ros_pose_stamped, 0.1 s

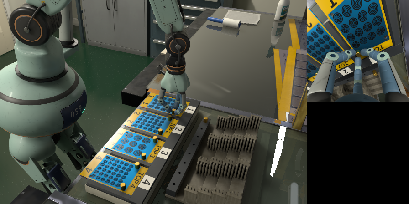R 387 117 835, 1 0 -100, 90 44 1, 15, tips 0 -15 146, 14 8 146, -13 8 146. Base. Camera 613 -677 1428, -29 77 -57, 93 36 1
pose: {position: {x: 0.3869, y: 0.1175, z: 0.8354}, orientation: {x: 0.530, y: 0.848, z: 0.005, w: 0.004}}
gripper: {position: 0.0150}
thumb: {thumb_x: 0.0000, thumb_y: -0.0152, thumb_z: 0.1459}
index: {index_x: 0.0143, index_y: 0.0081, index_z: 0.1458}
middle: {middle_x: -0.0127, middle_y: 0.0076, middle_z: 0.1463}
base: {forward: 0.0000, left: 0.0000, turn_left: 0.000}

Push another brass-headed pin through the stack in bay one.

pose: {position: {x: 0.3977, y: 0.1173, z: 0.8504}, orientation: {x: 0.563, y: 0.826, z: 0.005, w: 0.004}}
gripper: {position: 0.0290}
thumb: {thumb_x: 0.0000, thumb_y: -0.0228, thumb_z: 0.1461}
index: {index_x: 0.0193, index_y: 0.0111, index_z: 0.1458}
middle: {middle_x: -0.0197, middle_y: 0.0111, middle_z: 0.1467}
base: {forward: -0.0001, left: 0.0000, turn_left: 0.000}
